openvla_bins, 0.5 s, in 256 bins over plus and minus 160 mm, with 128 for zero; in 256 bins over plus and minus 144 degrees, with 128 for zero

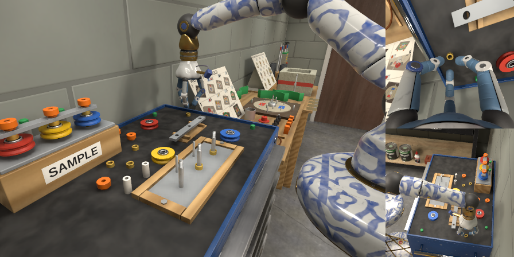R -16 -95 807, -1 91 41, -97 9 -24, 26, tips 0 -21 147, 18 11 146, -18 10 147. Base. Camera 295, 1 -91 -41

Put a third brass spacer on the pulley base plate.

128 139 133 128 128 128 53 128 126 128 129 129 128 126 129 128 128 128 128
